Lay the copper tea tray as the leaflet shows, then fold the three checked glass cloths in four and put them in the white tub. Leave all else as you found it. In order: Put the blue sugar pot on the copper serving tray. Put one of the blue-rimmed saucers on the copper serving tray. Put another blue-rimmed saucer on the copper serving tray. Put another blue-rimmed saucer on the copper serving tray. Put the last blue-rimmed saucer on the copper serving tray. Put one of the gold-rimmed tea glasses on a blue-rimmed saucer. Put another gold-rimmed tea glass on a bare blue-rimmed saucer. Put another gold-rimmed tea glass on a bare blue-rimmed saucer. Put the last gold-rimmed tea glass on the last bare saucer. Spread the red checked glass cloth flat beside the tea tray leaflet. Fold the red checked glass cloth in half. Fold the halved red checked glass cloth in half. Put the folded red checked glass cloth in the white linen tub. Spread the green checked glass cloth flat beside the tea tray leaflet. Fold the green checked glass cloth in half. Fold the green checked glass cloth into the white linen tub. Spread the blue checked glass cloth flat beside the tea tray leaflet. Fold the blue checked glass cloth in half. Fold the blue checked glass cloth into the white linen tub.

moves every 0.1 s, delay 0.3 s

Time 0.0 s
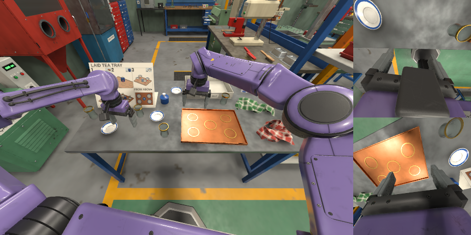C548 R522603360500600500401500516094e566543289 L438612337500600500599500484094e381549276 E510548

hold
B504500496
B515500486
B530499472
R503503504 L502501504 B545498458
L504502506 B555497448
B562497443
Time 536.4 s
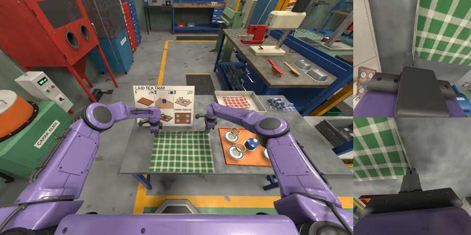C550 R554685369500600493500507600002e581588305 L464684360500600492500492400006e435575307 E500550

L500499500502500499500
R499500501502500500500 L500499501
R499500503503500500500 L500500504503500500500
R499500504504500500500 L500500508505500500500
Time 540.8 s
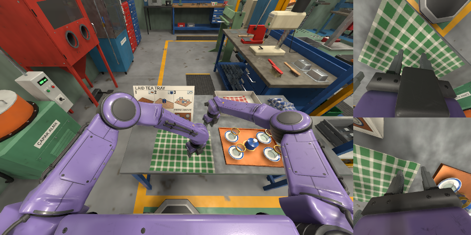C550 R554672370500600500591500542046e588579303 L526669318499600500409499459046e461560302 E500550

Le497551501
Le486551502
L502501499e482551501
Le482552498
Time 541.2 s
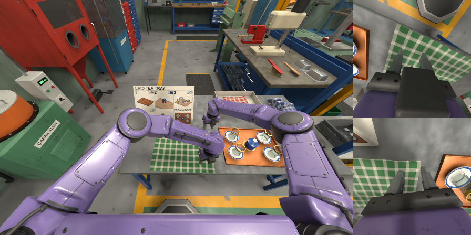C550 R553673369500600500598500519046e589579303 L540671309500600499402499482046e467575302 E500550

Le485551494
R500499499500501500503 L502500500501500500503e490551489
R500500498500506500500 L513503493501505500500e505541484
R499501497500512500500 L525505486501512500500e522528481
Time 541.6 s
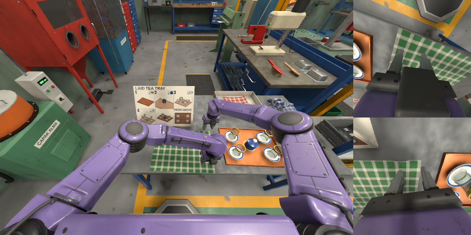C550 R553673368500600500599500516046e589579303 L542672309500600499401500484046e463590302 E500550

R499502497500515500500 L531506482500515500500e530515481
R500502497500514500500 L529505483500514500500
L520503488
R500500499500505500500
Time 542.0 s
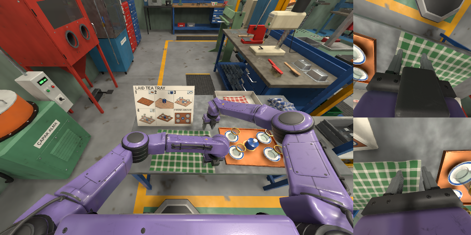C550 R553673368500600500600500510049e589579303 L546672307500600500400500490049e463603298 E500550

hold
L501500499500501500500
hold
hold
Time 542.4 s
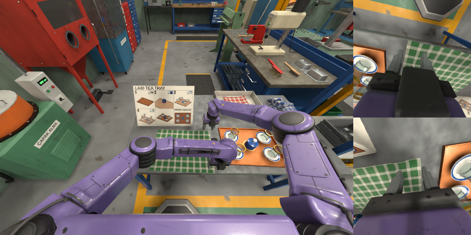C550 R553673368500600500600500500049e589579303 L552673303500600500400500500049e469605295 E500550

hold
R500501500
R499505500e499503501 L499505500e499505500
R499513500e499511501 L499513500e499513500
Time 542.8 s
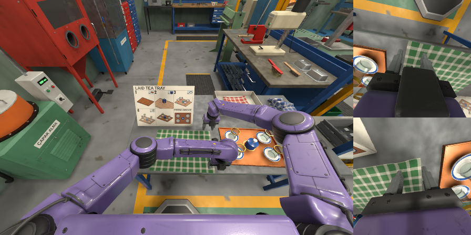C550 R553673367500600500600500499049e589579303 L552673303500600500400500501049e470605294 E500550

R500522500e499520501 L500522500e499522500
R500527500e500527500 L500527500e499528500
R500526500e500527500 L500527500e499528500
R500519500e500520500 L500520500e499521500
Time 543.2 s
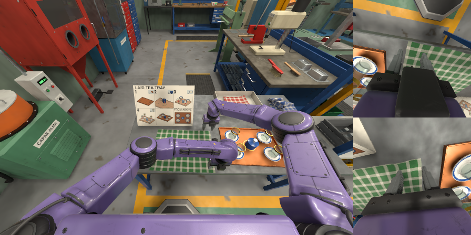C550 R553674368500600500600500499049e589578303 L552674303500600500400500501049e470604294 E500550

hold
hold
hold
hold
